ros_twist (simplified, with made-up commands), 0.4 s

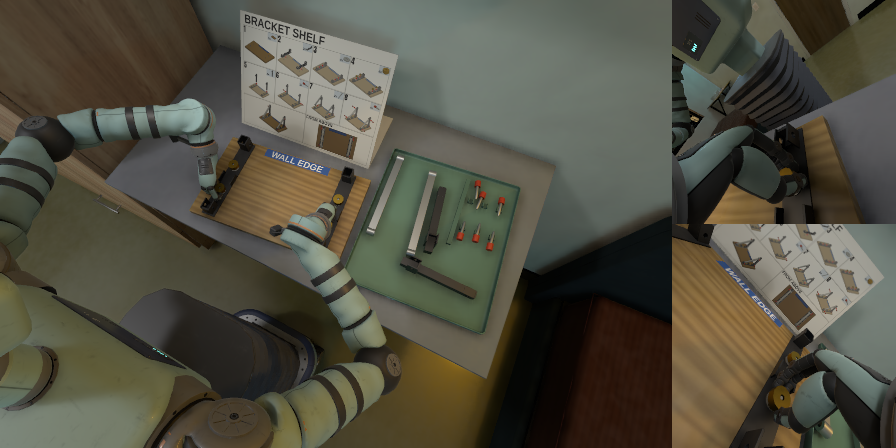R 491 -123 36, 0 0 -100, 100 5 0, 16, tips 1 25 102, 20 51 104, 6 56 105. L 449 191 35, 0 0 -100, 83 55 0, 8, tips 20 -25 104, 20 -42 105, 5 -50 105. Base. Camera 235 -331 833, 31 22 -92, 46 -89 -5

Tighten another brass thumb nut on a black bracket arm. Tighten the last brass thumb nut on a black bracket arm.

right_twist: {linear: {x: 0.000, y: 0.000, z: 0.000}, angular: {x: 0.00, y: 0.00, z: 0.00}}
right_gripper: {position: 0.021}
right_thumb: {thumb_x: -0.027, thumb_y: -0.036, thumb_z: 0.007}
right_index: {index_x: 0.004, index_y: 0.019, index_z: 0.004}
right_middle: {middle_x: 0.002, middle_y: 0.024, middle_z: 0.007}
left_twist: {linear: {x: 0.000, y: 0.000, z: 0.000}, angular: {x: 0.00, y: 0.00, z: 0.00}}
left_gripper: {position: 0.014}
left_thumb: {thumb_x: 0.000, thumb_y: 0.036, thumb_z: 0.009}
left_index: {index_x: 0.003, index_y: -0.019, index_z: 0.004}
left_middle: {middle_x: 0.001, middle_y: -0.023, middle_z: 0.007}
cmd_vel: {linear: {x: 0.000, y: 0.000}, angular: {z: 0.000}}
